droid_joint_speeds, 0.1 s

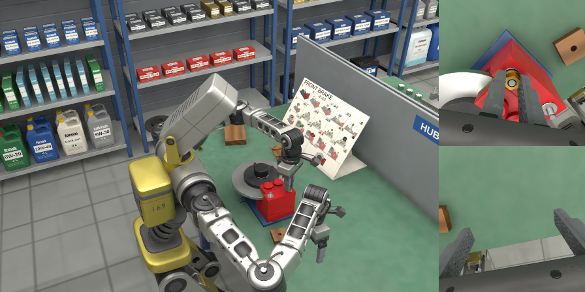R joints 93 85 -80 122 97 -101 -142, 329 -361 132, 0 -1 -100, -1 -100 1, 100. L joints 99 -4 -87 75 -81 95 -158, 408 -99 146, 0 0 -100, -86 -52 0, 16. Torso joints 376. Base. Camera -223 -1075 1149, 29 76 -58, 92 -39 -5

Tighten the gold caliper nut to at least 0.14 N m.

[0.00, 0.00, 0.00, 0.00, 0.00, 0.00, 0.00, 0.09, 0.00, 0.00, 0.00, 0.00, 0.00, 0.00, 0.00, 1.00, 0.000, 0.000, 0.000, 0.00]
